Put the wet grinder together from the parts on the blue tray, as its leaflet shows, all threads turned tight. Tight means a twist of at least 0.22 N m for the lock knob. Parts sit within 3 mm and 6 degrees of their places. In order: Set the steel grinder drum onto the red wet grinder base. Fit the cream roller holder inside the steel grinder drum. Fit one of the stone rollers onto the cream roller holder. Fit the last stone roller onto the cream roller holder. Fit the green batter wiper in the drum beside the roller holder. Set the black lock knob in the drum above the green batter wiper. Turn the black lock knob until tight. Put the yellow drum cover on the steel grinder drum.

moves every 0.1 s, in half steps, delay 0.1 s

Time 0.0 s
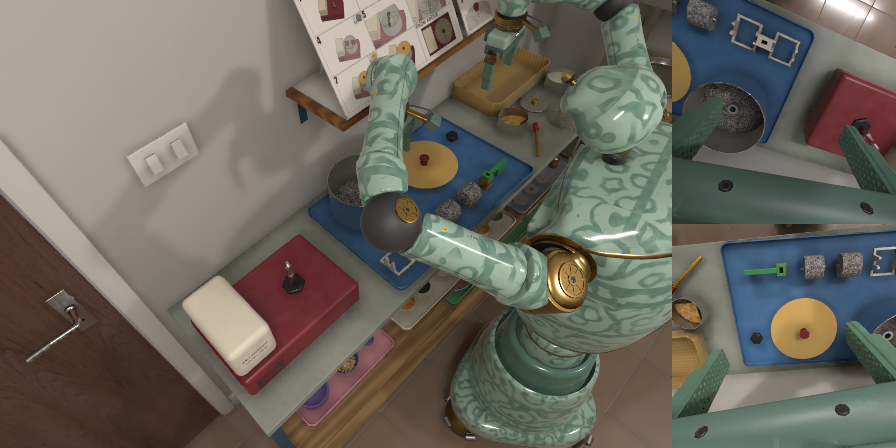C552 R580676493500600500439500421110e647644513 L510678423500600500438500421110e505637352

hold
R500506500 L500506500e502500500
R498522500e498518502 L498522500e506502497
R498538502e497532506 L498538500e502516498
R500540502e499538508 L498540500e488542503
R502532498e499536506 L502532500e484546504
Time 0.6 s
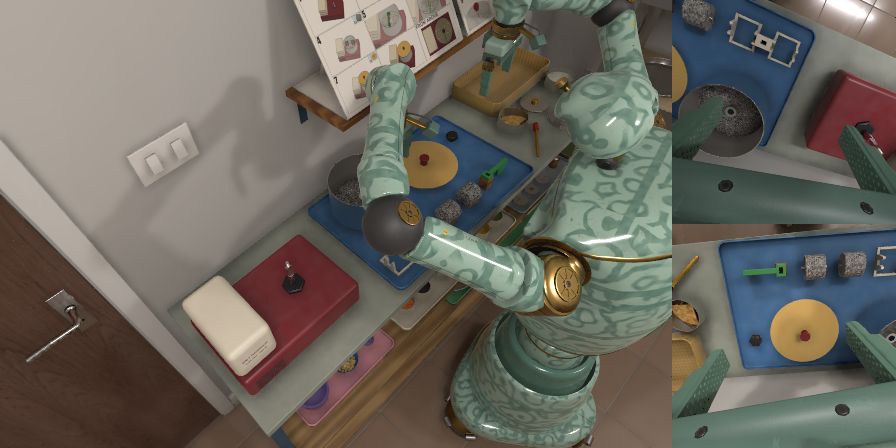C552 R580682493501600500439500421110e646647513 L509684424500600500438500421110e505639352

R504516496 L502516498e494524497
L504500496e501502494
R504496498 Le504494498
hold
L500502502500500500500
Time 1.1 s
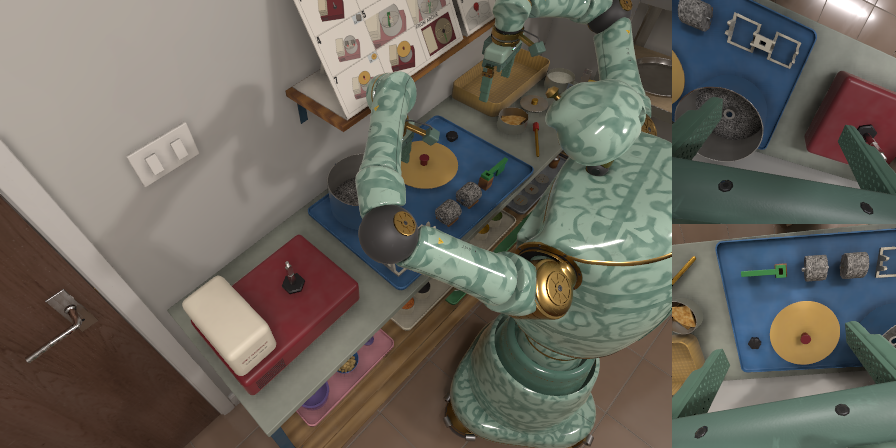C552 R581685493500600500439500421110e646652514 L510687423500600501438500421110e504644352

hold
B501504500
B502512499
L498500496 B504523498
B507533498
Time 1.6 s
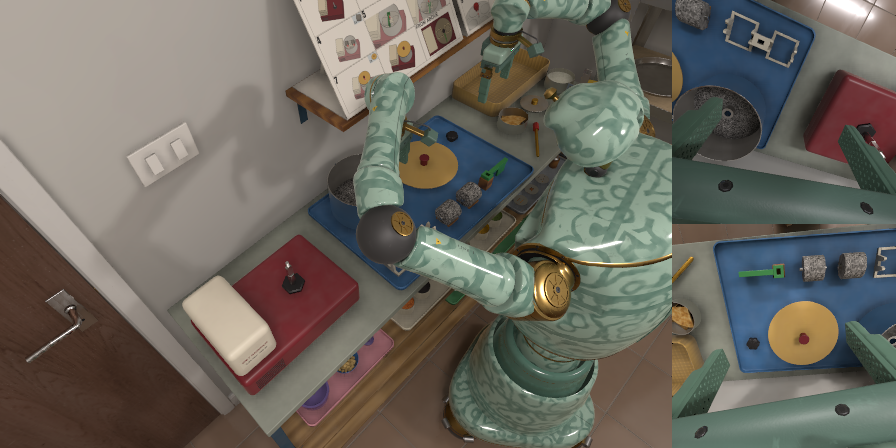C552 R579685491500600500439500421110e645652513 L508687422500600500438500421110e502644351

B509543498
B510551497
B512558496
B513563496
B513566496
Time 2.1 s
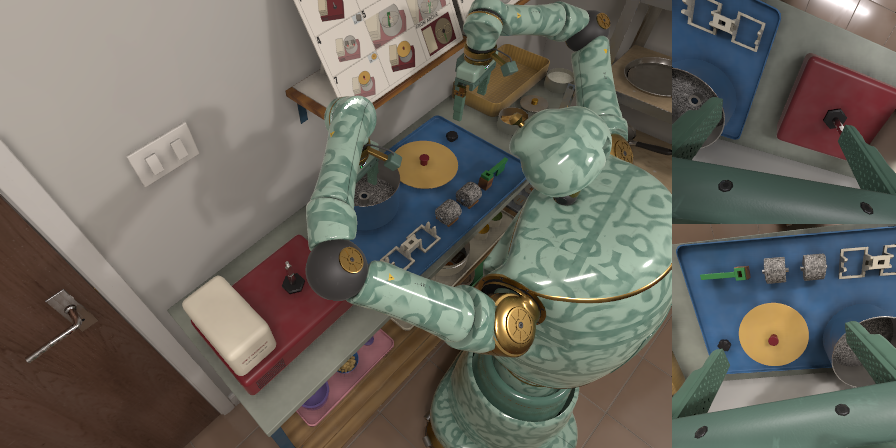C552 R560685474500600500438500421110e628652497 L488687406500600501437500422110e483644336

B513568495
B514567495
B513563496
B512559496
B510553497
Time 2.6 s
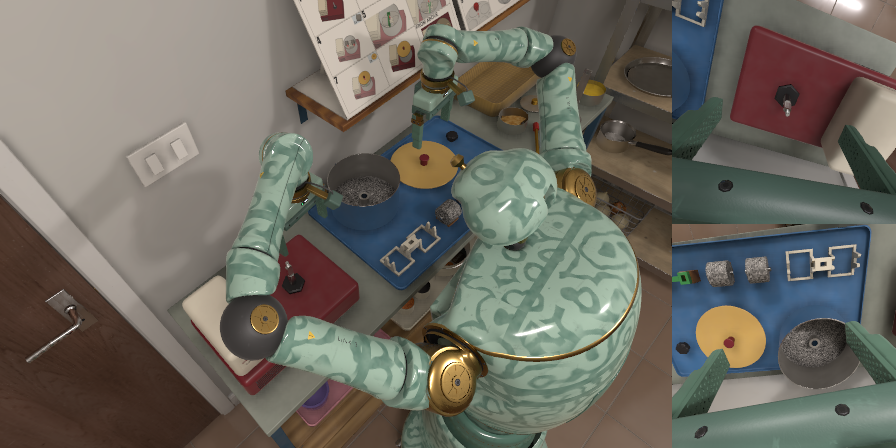C552 R533685452501600500437500422110e602652474 L461687385500600501436501423110e456644315

B509546497
B507536498
B505526498
B503515499
hold
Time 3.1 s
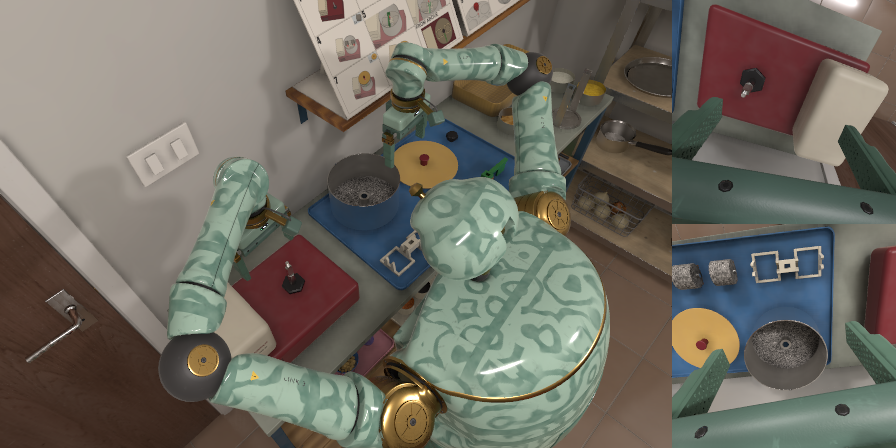C552 R519685440501600500436501423110e586652459 L445687373500600501435501424110e438644302

hold
hold
hold
hold
R505508506502502502460 L514506519502502502460
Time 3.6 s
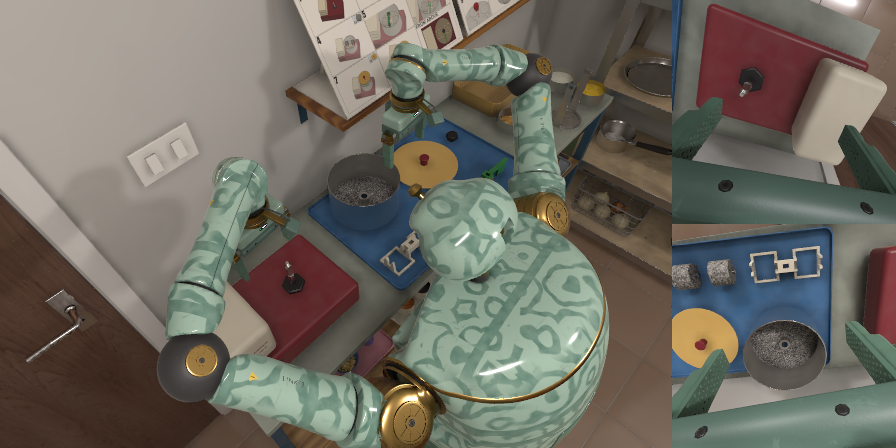C552 R519685440500600500436500423110e585652458 L445687373500600501435500424110e437644302

R511518513502504502460 L533512545504506504460
R518530522504508504460 L553520573509508507460
R521538530507510505476 L565526590511510509469
R524546536509512507500 L570530598513512509500
R526554542509514507500 L574530603513512509500
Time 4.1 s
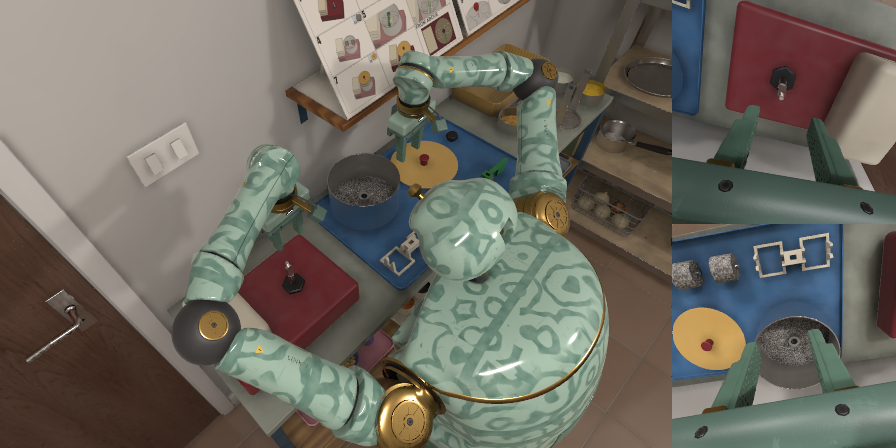C552 R522692445497600504432501427046e590657460 L456692389495600506430501428046e439644314

R525556546509514507500 L575534605513512509500
R521554550509514507500 L575536605513512509500
R515552551511514509500 L570542602513512511500
R511550553511514509500 L570548600513512511500
R507544550509512507500 L567554594513512511500
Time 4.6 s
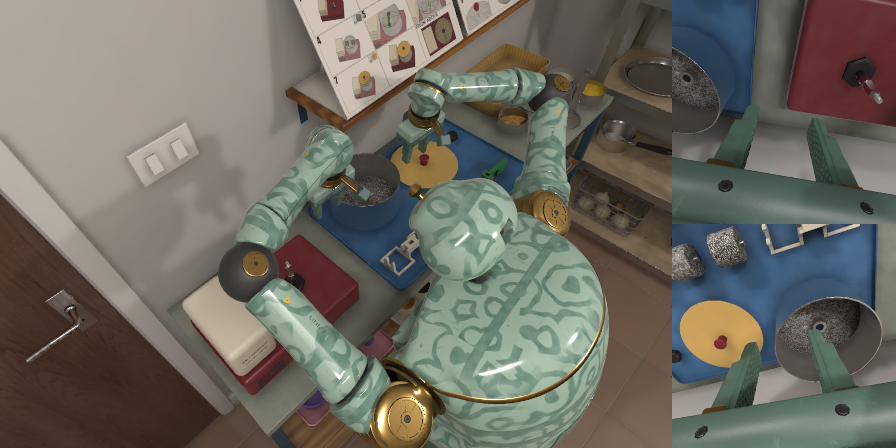C552 R527707458491599513423501437046e601668461 L475702416487598517423501436046e449648339

R502536544507512507500 L563556588513512511500
R499524532505508506500 L547548568511510509500
R500516522502506504500 L533536547509508505500
R499508510 L516518525504504504500
hold
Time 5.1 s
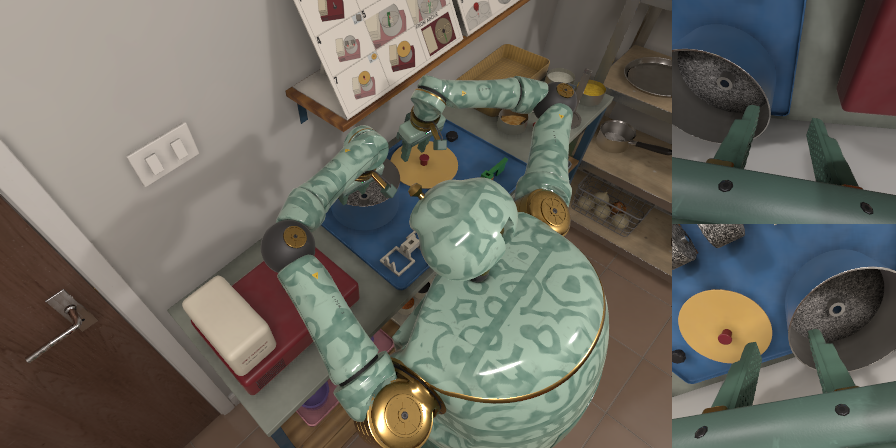C552 R527714468488598518418500443046e606674461 L488714434482595525418500443046e462657356

hold
hold
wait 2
R502496498
hold
hold
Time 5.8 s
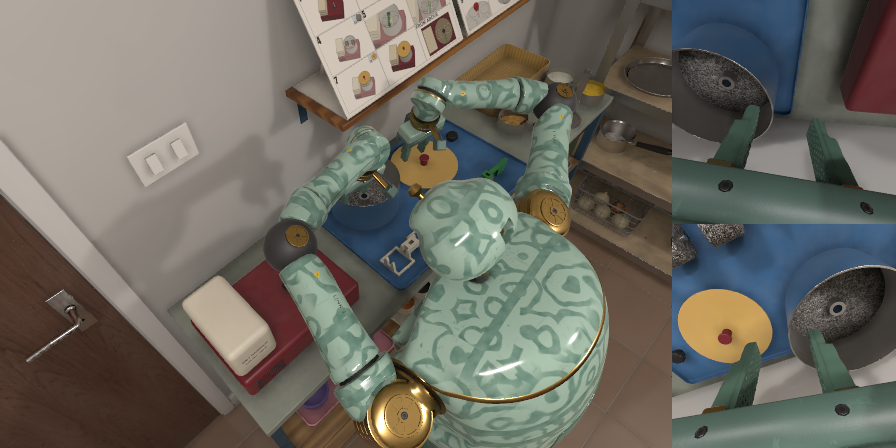C552 R527714468487598518418500443046e606674461 L488714435482595526418500443046e463658357

hold
R493514509506500503500 L493514513504500502500
R486532521513500509500 L483530528509500505500
R479552534519500512500 L474548543515500509500
R474562545524500516500 L467558553517500512500
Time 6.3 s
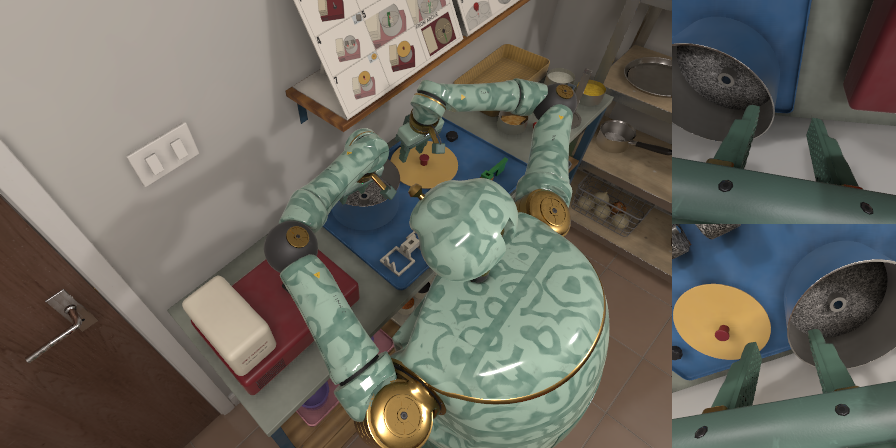C552 R526717470485596522418500443046e606675461 L486717438480594529418500443046e463660358

R470566547526500518500 L465562558519500512500
R470568547528500519500 L465564558519500514500
R474566543524500518500 L467562551519500512500
R475562537519500514500 L470562547517500510500
R479558532515500511500 L474560539515500509500
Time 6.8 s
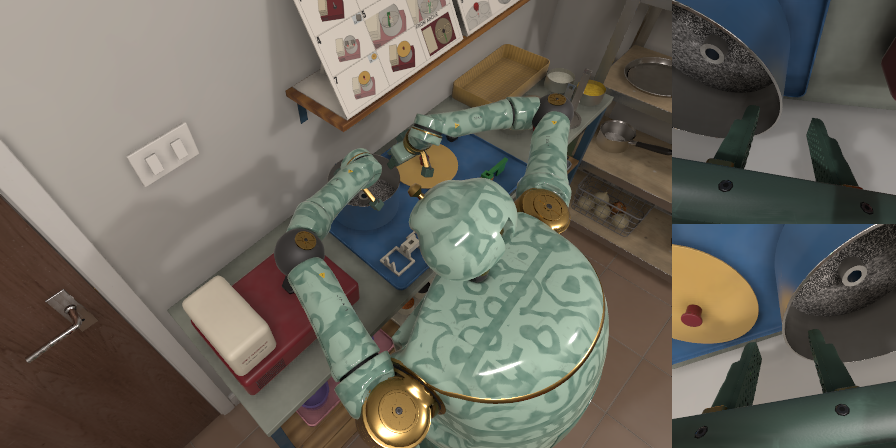C552 R518735482471586542418500443046e607683462 L477734452470586542418500443046e464673364

R481556528513500509500 L479558532511502509500
R486548521509498505500 L484550526509502507500
R490538517506500503500 L490542519508500503500
R495520509504500504500 L493524509
R498506502 L496506502502500502500
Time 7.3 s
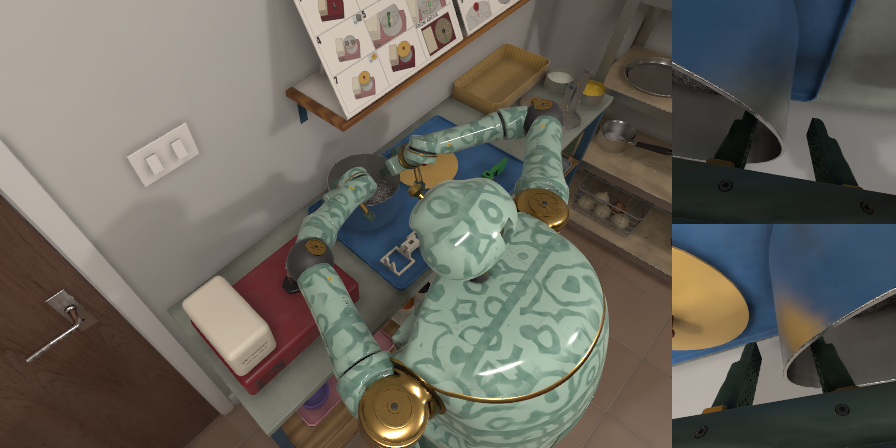C552 R514749489466580550418500443046e603687463 L472748460465579550418500443046e468685367

L500498498
hold
R500500500500500500460 L500498500500500500460
R500498500500500500460 L500498500500500500460
R500498498500500500469 L502498498500500500462
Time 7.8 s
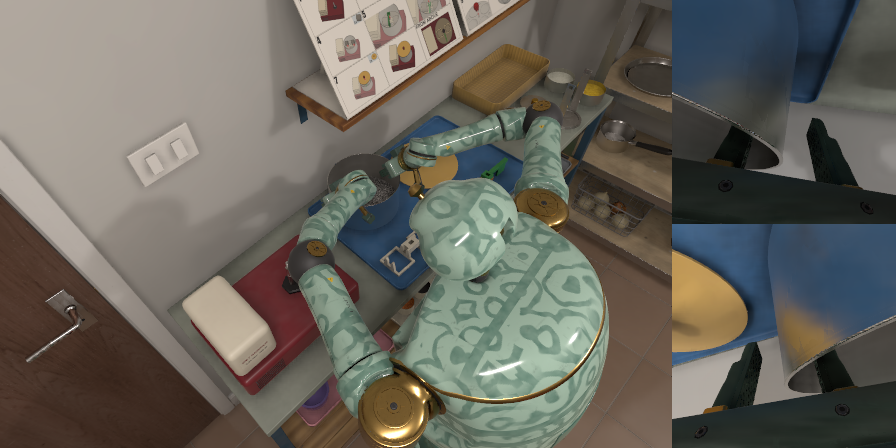C552 R513750489465579551418500443031e603688463 L471749461465579551418500443038e468686367

hold
R504494500 L496494496
R502474496500492500500 L499474490502500500500
R499448492500488500500 L502448482502496500500
R496420482500484502500e521476492 L503420466502494502500
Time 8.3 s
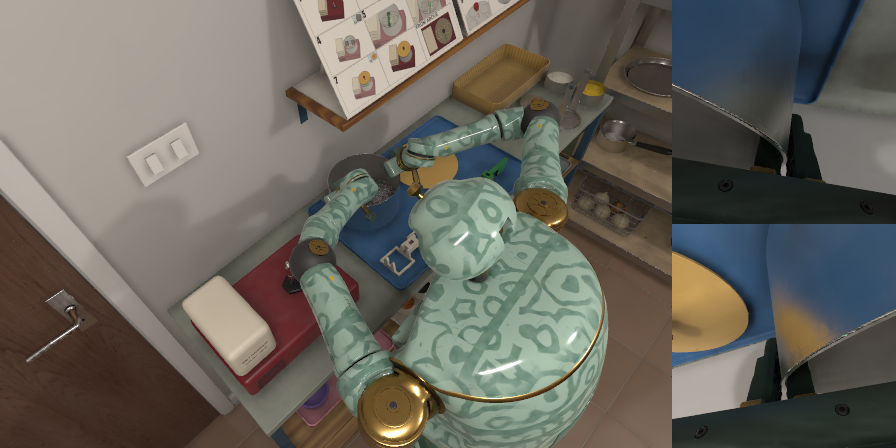C552 R513749489467579551417501444006e603688463 L472748460464579549419500441006e468685367

R497410466502482504500e527472491 L505412447502492502500
R493416448502480504500 L505418429502490500500e464416465
R492432436500478504500 L504432415500490500500
R489438427500478504500 L503438407500492502500
R492446418500480502500 L506448399500492500500
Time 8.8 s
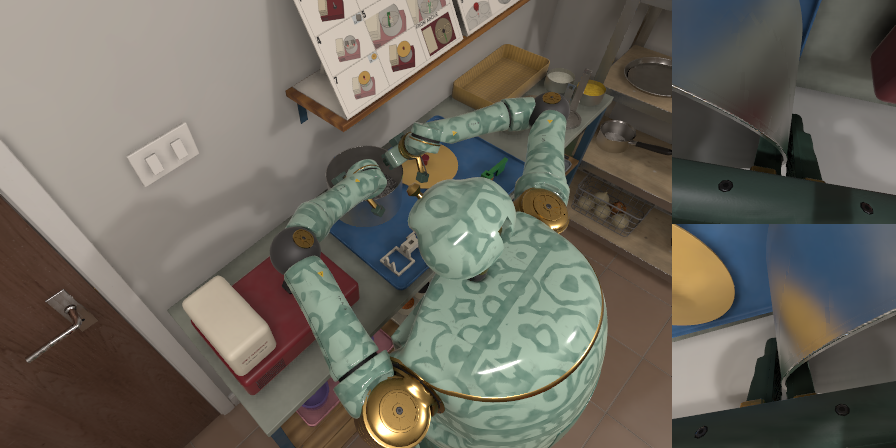C552 R512731479461579547424501436006e605681462 L474730446458579545427500432006e462667361

R490448417502480502500 L504450399502492500500
R488448417500480504500 L504450399500490502500
R484446419500478504500 L500448401500490502500
R480444418500478504500 L496446402500490500500
R470442421500478502500 L487444405502490500500
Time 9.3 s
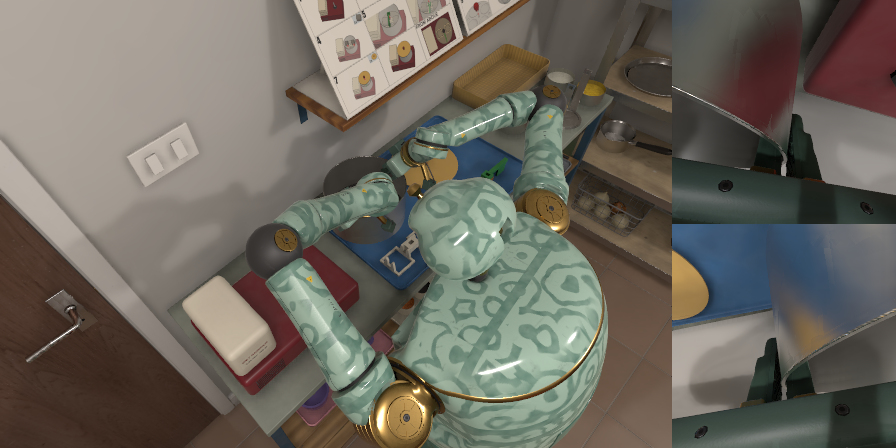C552 R509720459456580541432501427006e601676463 L476719421453579539436500423006e458649348

R458440424500478502500 L477442408502490502500
R451438430500478504500 L470440415502490502500
R445436435500480504500 L464438419500490500500
R440436438500480504500 L460438423500490500500
R434440438500478504500 L456442424502492502500
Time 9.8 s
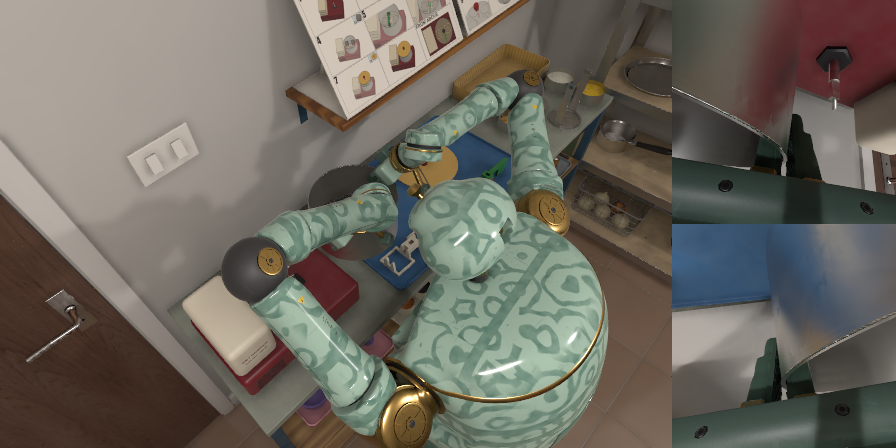C552 R498707440451580535442501419006e584664463 L470706398448579532447500415006e455634330

R426448441500478504500 L449450427502490502500e469488409
R420458445500478504500 L441456431502490500500
R409470453500478502500 L432470438502490500500
R404482459502480504500 L426484445502490500500
R402492461500480504500 L425492449502490500500
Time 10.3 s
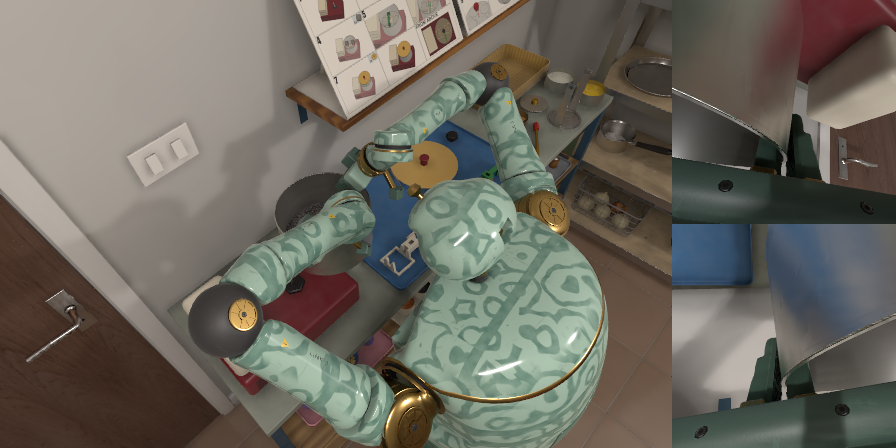C552 R478697426447580528454500411006e562656458 L456696381444579525458499409006e449631309

R404494463500480504500 L427494453502492500500
R419492470500482504500 L438494458502494500500
R437492476500484502500 L453494466502496500500
R469490487 L476492480
R491490495
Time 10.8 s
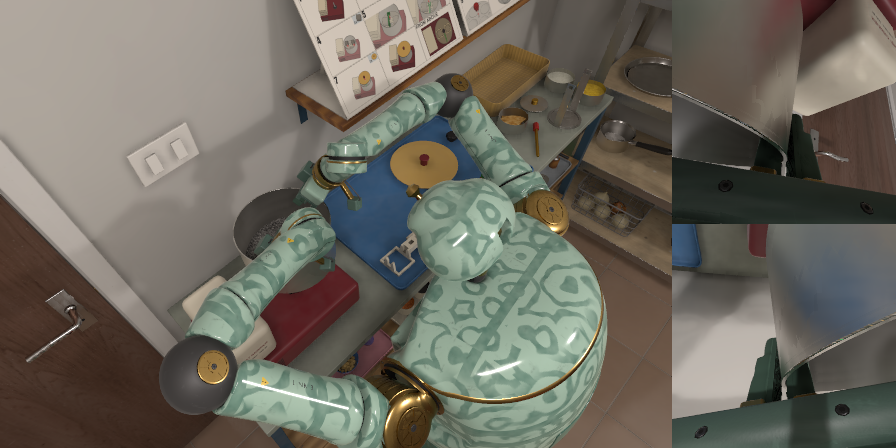C552 R455698417444580522464500407006e543656450 L438696370442579519468499405006e442636295

R504490500500494504500
hold
hold
R500502500 L500504498
R498516502 L498518498
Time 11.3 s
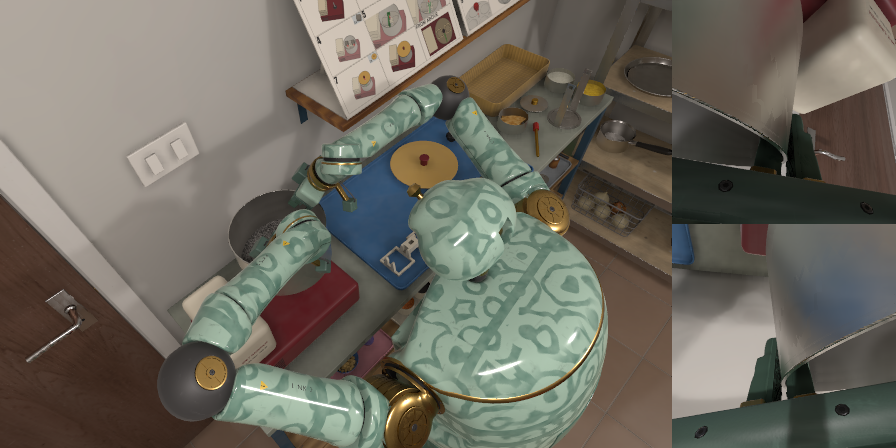C552 R454698416443580522464500407006e542656450 L437697369441579518469499405006e442637294

R498526502 L500526498
R500526500 L502528498
R506530499502494504500 L506532495504506500500
R508534497503494506500 L508536495504506502500
R506544497 L508544495
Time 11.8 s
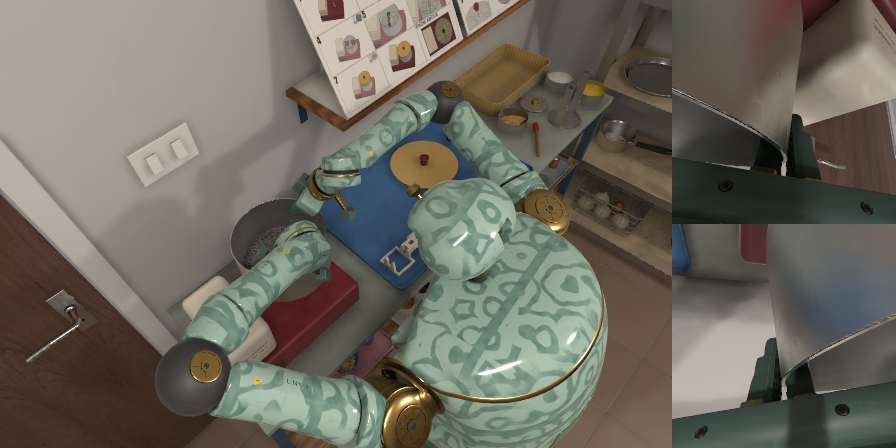C552 R453706417443579523464501407006e540661451 L436705369441578519469500405006e439640296

R504550500 L506552497502506500500e475538510
R502550500 L506550495e475540508
R504540500 L506542495e480532506
R506528499 L506528497e486522501
R506518499e505522510 L506518495e490518497
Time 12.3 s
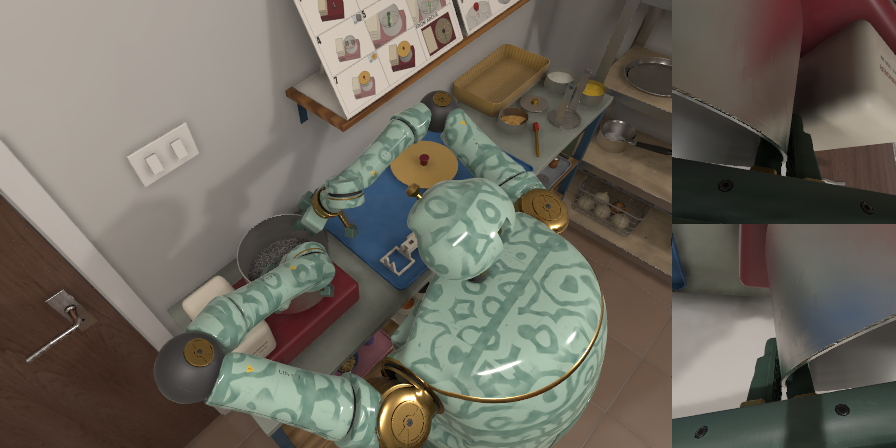C552 R453720416441578523464501407006e539668452 L436720369440577519469500405006e435647302

R504506500e507516507 L506506495e493512491
Re507508507 Le495508488
hold
hold
L506492497500500500500
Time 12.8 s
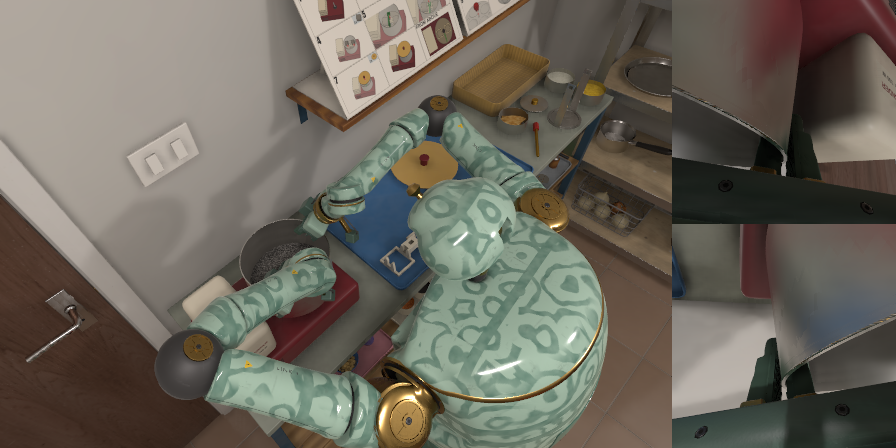C552 R453724416442578523464501407006e538671453 L436723369440578519469500405006e434649304

hold
L504492498
hold
L504492498500500500500
hold
hold
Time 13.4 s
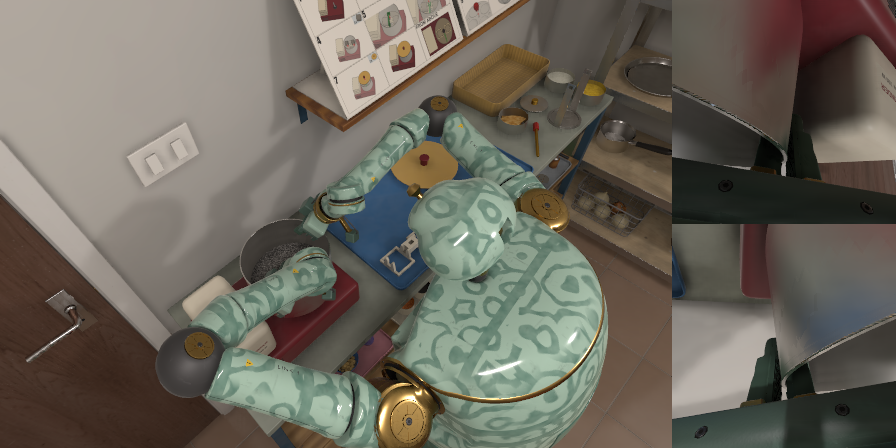C552 R453724416441578522465501406006e538671453 L436723369440578518471500404006e434649305

L504492498
L504492498500500500500
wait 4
R516490494500508498509 L504498498500500500510
R529492491497520492500
R537496486495530488500
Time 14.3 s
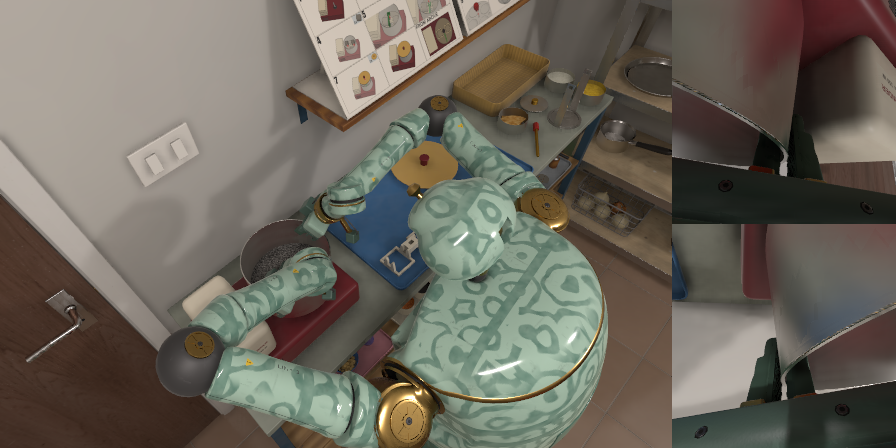C552 R454724416443579524462500408006e538671453 L436724369440578519471500404016e434649305

R537500484493536489500 L504492500500502500500
R536506480493540487509 L506474497502508500500
R536504476493540487500 L511454491500508500500
R524502482493526493500 L509464491500504500500
R509498493498508498497 L506484497
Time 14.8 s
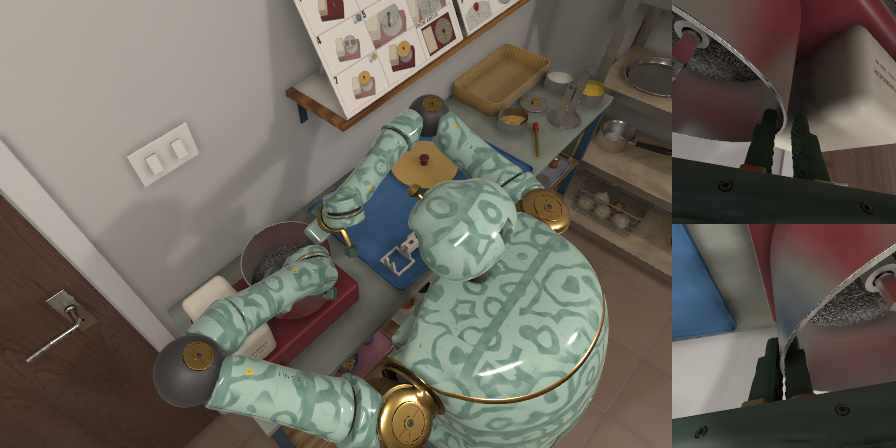C552 R463725412462586535434501425005e532666447 L438717368440577521467500406016e435647301

hold
R502500500500498500500
R502500498498498500509
hold
hold
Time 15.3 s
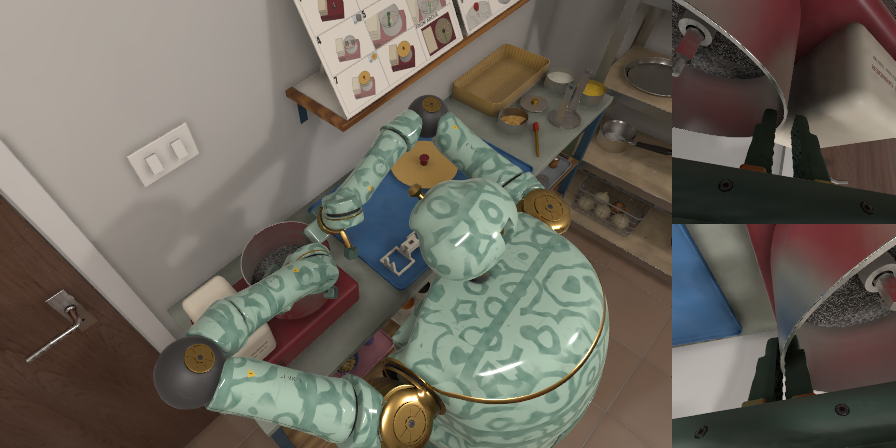C552 R464725412463586535432501426005e532665446 L438717368441578521467500406016e435646300

R502498500500500500500
hold
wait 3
R515502488496516498500 L506462481498502496500
R528506477491532495500 L508430457493504491500
R537508466489540491500 L492438422488508481500
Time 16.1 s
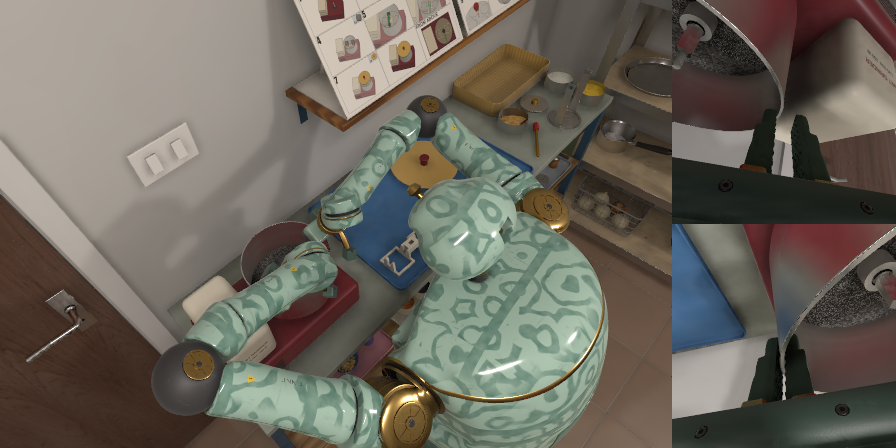C552 R465725411467587536427500432005e531665446 L439712366442579521466500406016e436645297

R536506460485542491500 L472466396485510473500
R530506461483544490500 L456484384485514467500e493596344
R528504461485540493500 L456488380485514467500e505608363
R524502461487534495500 L460488381485514469500e517598390
R522502460485534495500 L463486389485514471500e522582415
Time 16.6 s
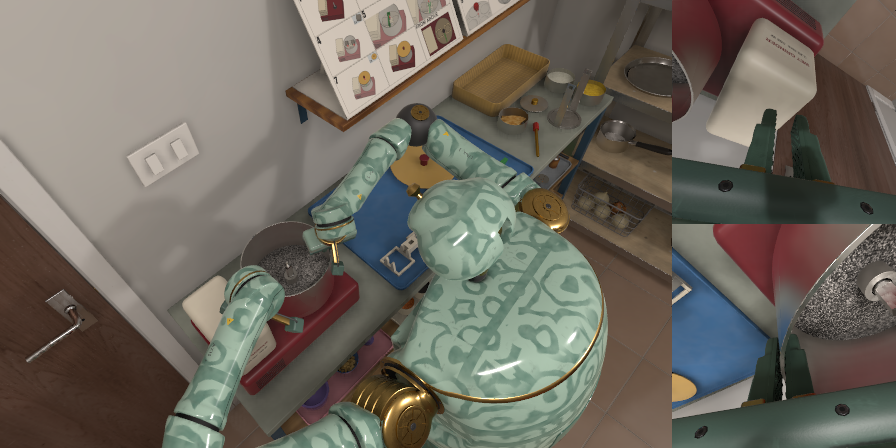C552 R471727403485593534407499462005e525666441 L430705339466593516455499411016e437660262

R517500464488530497500 L469488409488512477500
R515500470490524497500 L480492438492508483500
R512498475494516499500 L491494465495504490500
R510498479496512500500
hold
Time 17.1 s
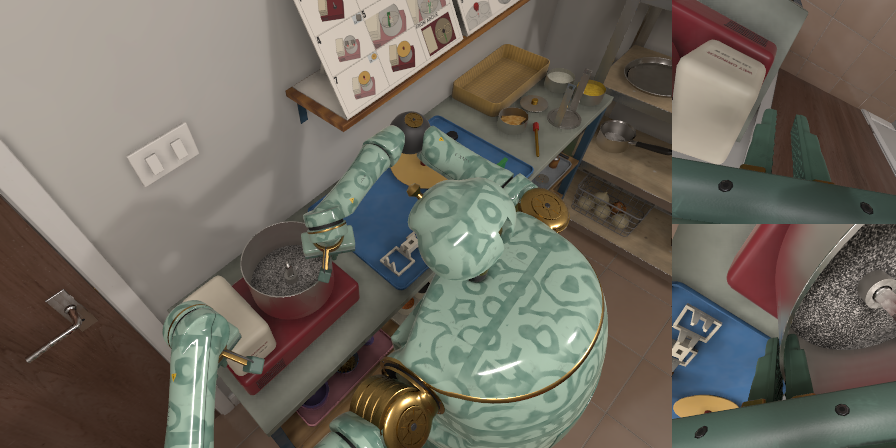C552 R473727396495596528401500485005e522669438 L424703322483598511448501415016e442674248

hold
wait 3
L506496497
hold
hold
hold
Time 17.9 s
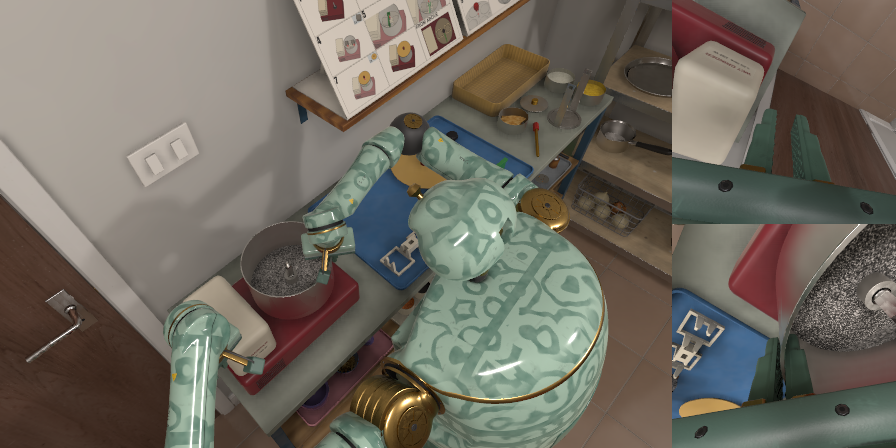C552 R473727396496596527401500487005e521669437 L424702321483598511448500415016e442674248

R502498498500500500500
hold
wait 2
R502498500500500500500
hold
hold
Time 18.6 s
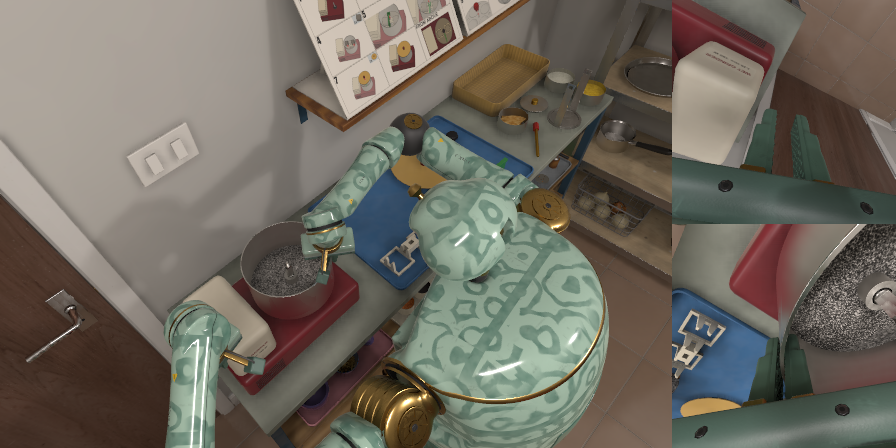C552 R473727396497596527401500487004e521669437 L424702321483598511448500415016e442674248

hold
R500498500500500500540
R500498500500500500540
R500498500500500502540
R500498500500500502540
R502498500500500500540
R502500500500500500533
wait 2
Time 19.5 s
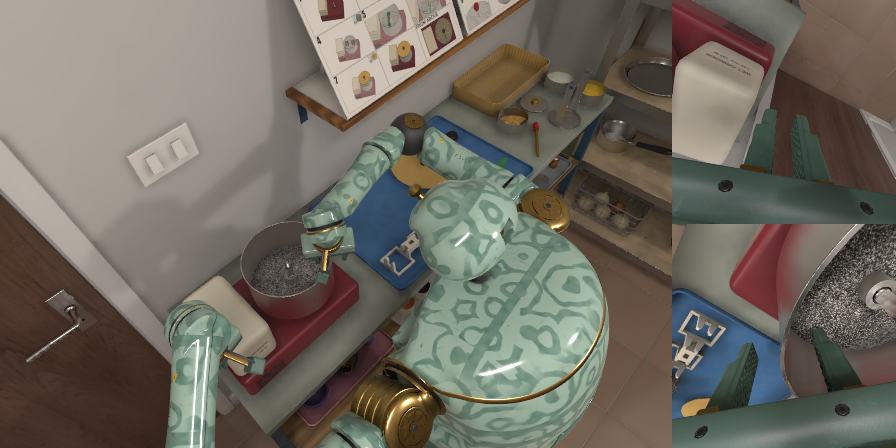C552 R473727396497596527401500487052e521669437 L424702321483598511448500415016e442674248

R502492498500498500500
R504470496
R508444497498498502500
R515418505498504502500
R528414517496510502500
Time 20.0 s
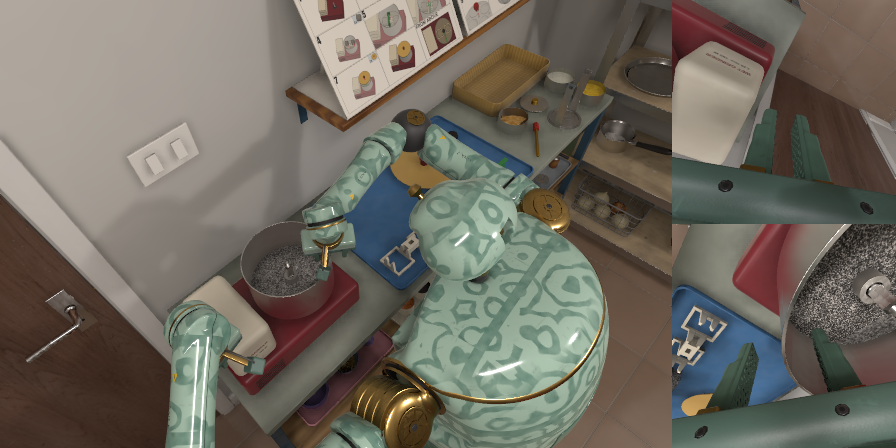C552 R474721395496596527401499486052e522666437 L424702321483598511448500415016e442674248

R556454541492526505500
R582504560487538507500e574532579
R593546567485546508500e583568590
R593570563485548508500
R590582556486548505500
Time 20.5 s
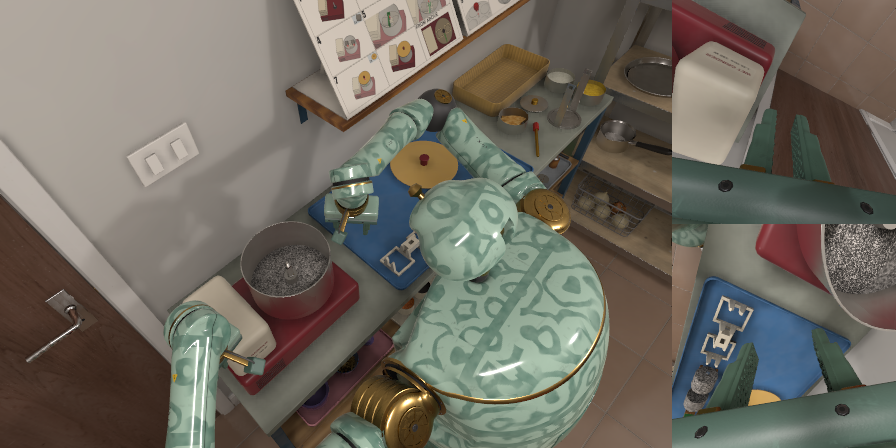C552 R489714407496598520401494511052e538666451 L424702321483598511448500415016e442674248

R588584554486546503500
R586584554486546503500
R585584552486546501500
R583582550486544501500
R577574549488542499500
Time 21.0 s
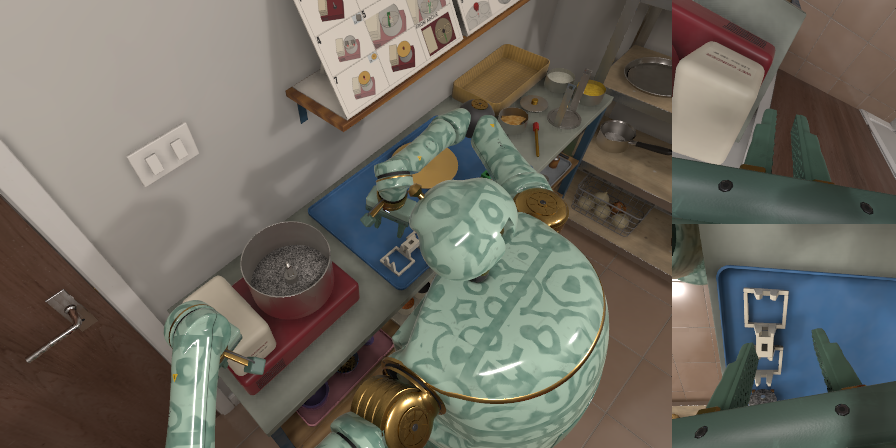C552 R512736421498600508415494552052e567687466 L424702321483598511448500415016e442674248

R562556538492532499500
R543540526494522499500
R521520512498512500500
R506506503500504500500
hold
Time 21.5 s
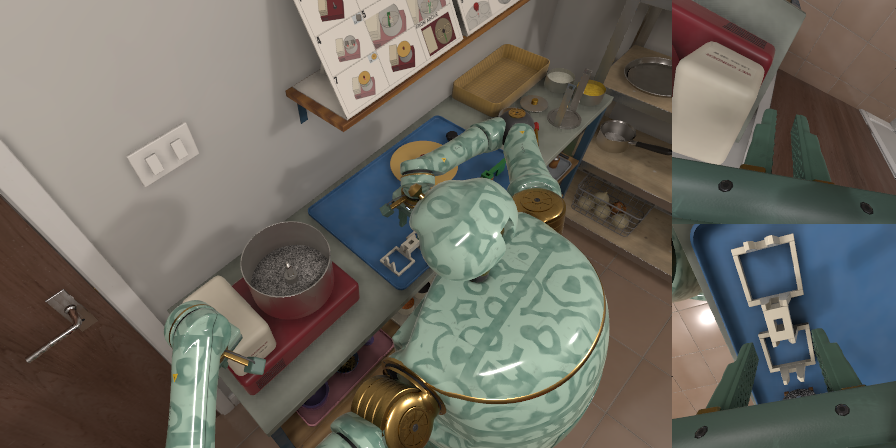C552 R525750430499600500432499573052e589695466 L424702321483598511448500415016e442674248

hold
R500516498
R500536498
R498554498500502500500
R498560496
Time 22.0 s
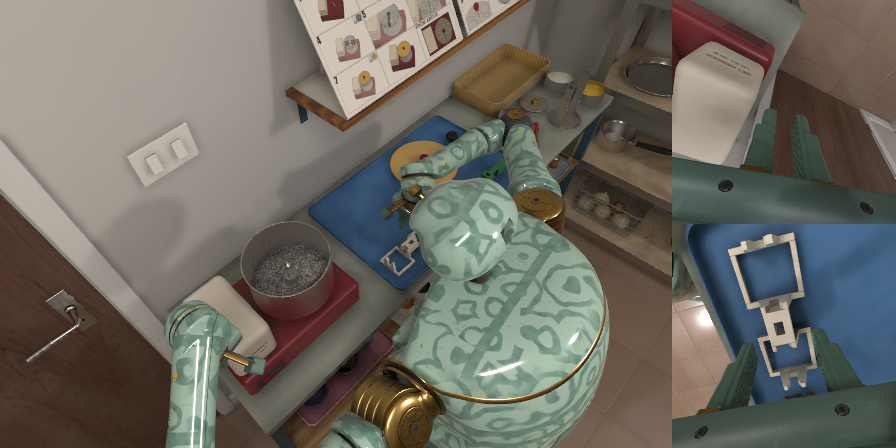C552 R525753430499600501432499573052e589697466 L424702321483598511448500415016e442673248

R498552498
R500540498
R500520500
R502506500
hold
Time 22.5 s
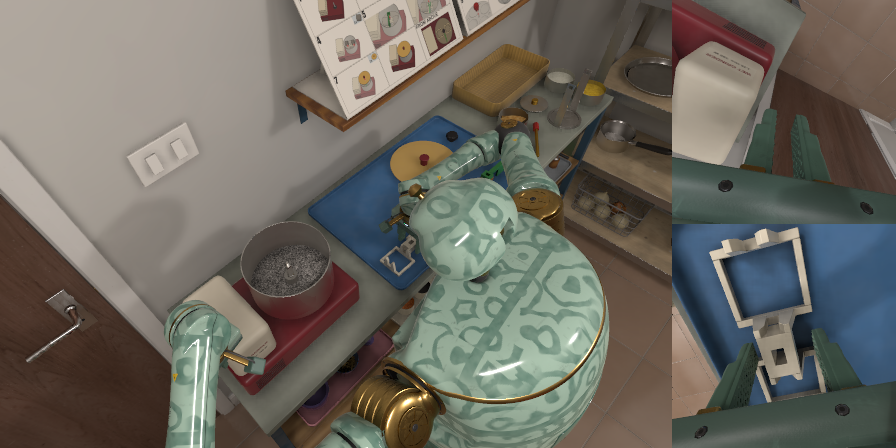C552 R525765430499600500432499573052e588702465 L424702321483598511448500415016e442674248

hold
R500500500500500500460
R500500500500500500460
R500498500500500500460
R500498500500500500490
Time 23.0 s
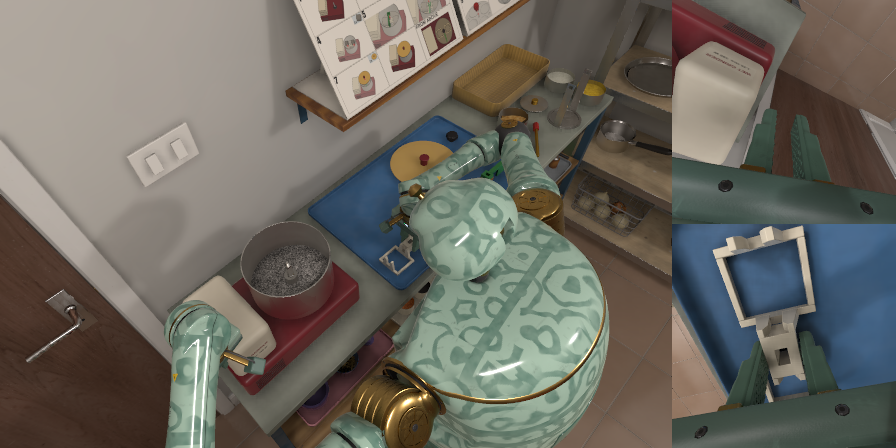C552 R525765430499600500432499573027e588702465 L424702321483598511448500415016e442673248

R500494500500500500490
R500474498500500500490
R500448496
R491422487
R478404476
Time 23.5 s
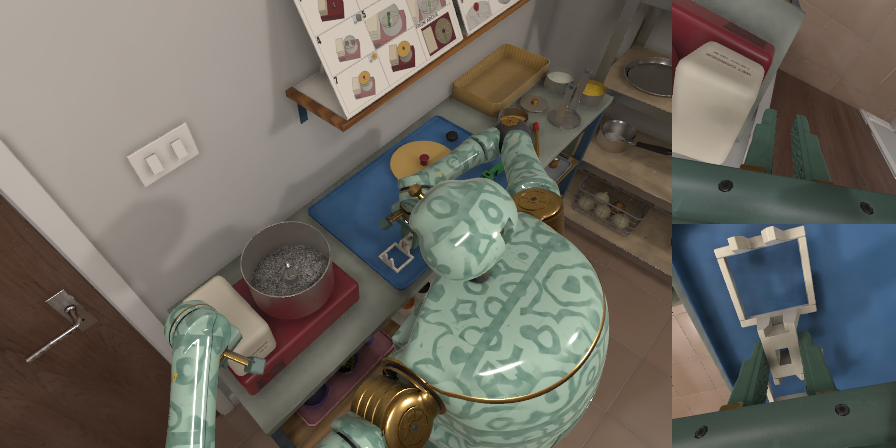C552 R524760430499600500432499574028e588700465 L424702321483598511448500415016e442674248

R462396465
R453396454
R449394449500498500500
R449394449
R449394451
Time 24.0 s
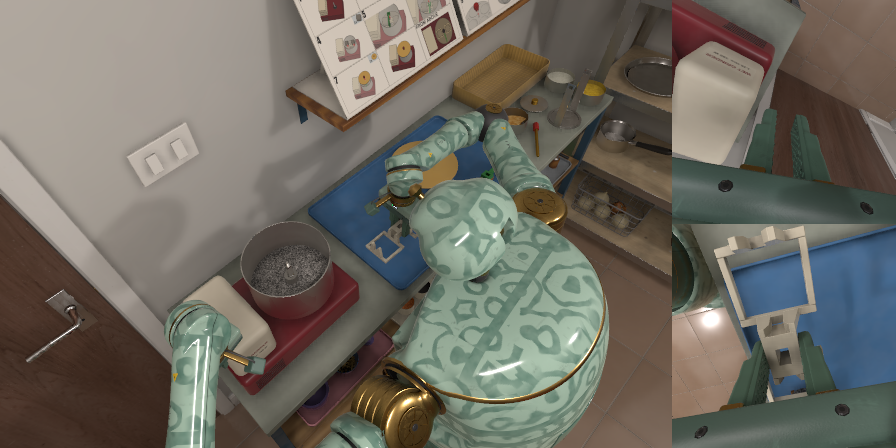C552 R515734420499600501432499573028e570689466 L424702321483598511448500414016e442673248

R447398451
R435404450e412444466
R423418449498498500500
R403448453
R390478461
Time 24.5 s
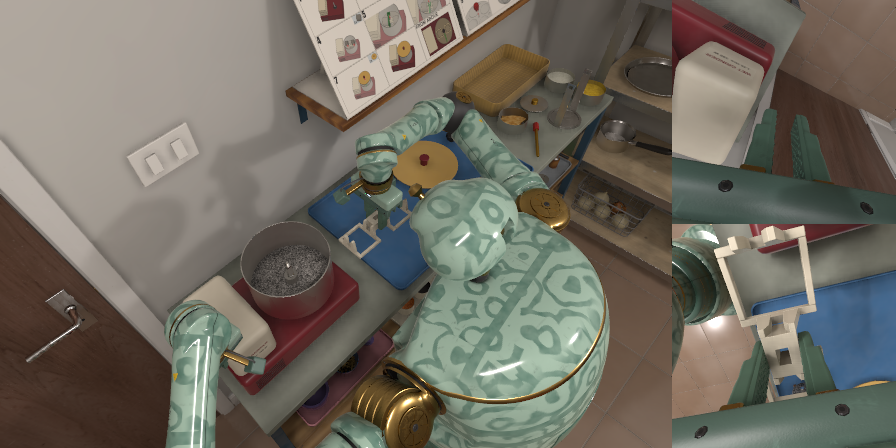C552 R499708407500600500431500572028e547673458 L424702321482598511448500414016e442673248

R380498465
R378506466
R378508468500498504500
R387508471
R410508479
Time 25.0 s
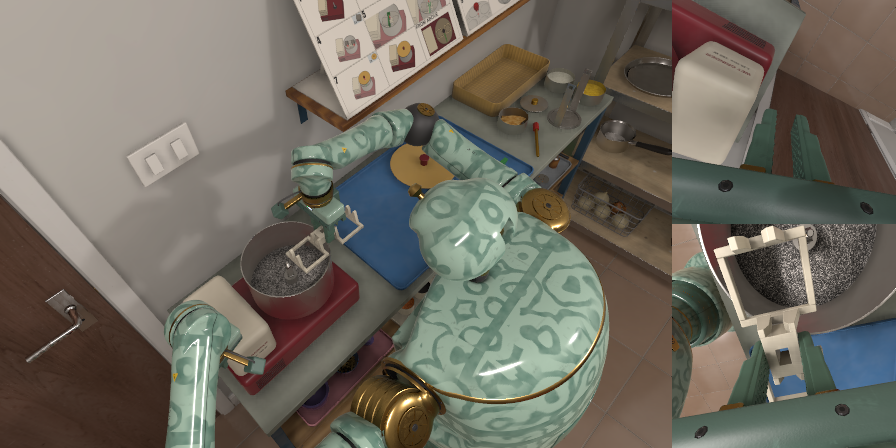C552 R468706396501600500431501572028e524667440 L424702321483598511448500414016e442673248

R436506486e459508450
R467502495e477510474
R488502499e491506491
hold
hold
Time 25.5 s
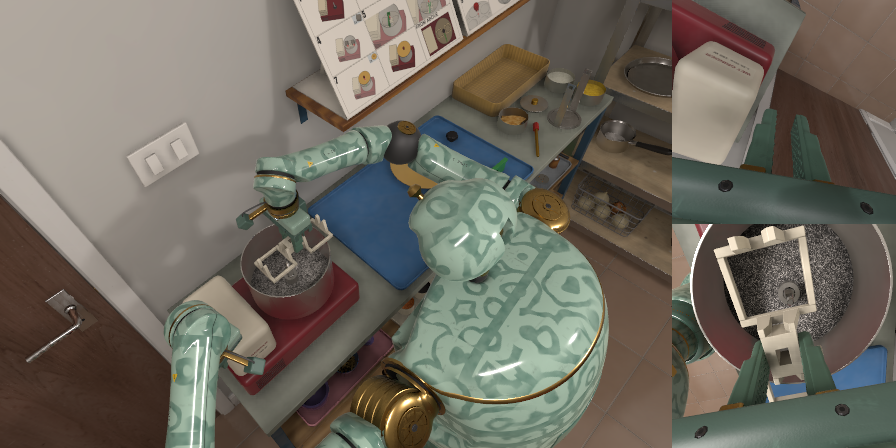C552 R454707392499600500430500572028e516668429 L424702321483598511448500415016e442674248

R502500502
hold
R490506499
R471516493
R467532491502498500500
R479548494
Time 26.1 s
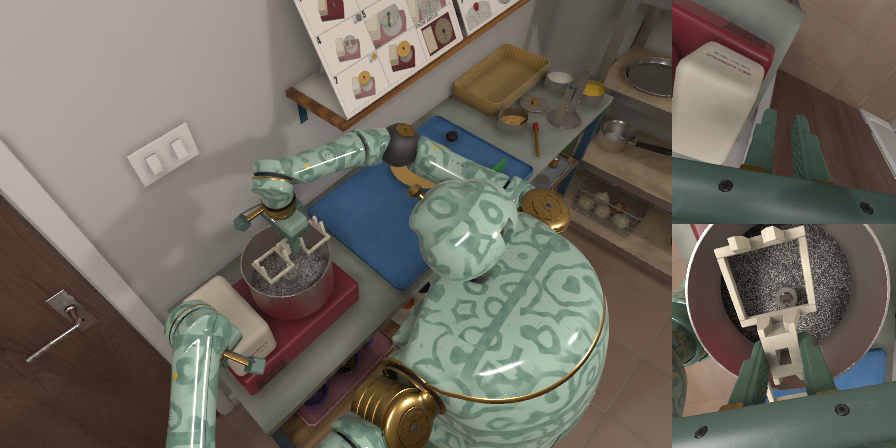C552 R451709392499600500430500572028e514668427 L424702321483598511448500414016e442674248

R494554499
R500550502
R500542500
R500532498
R502526500
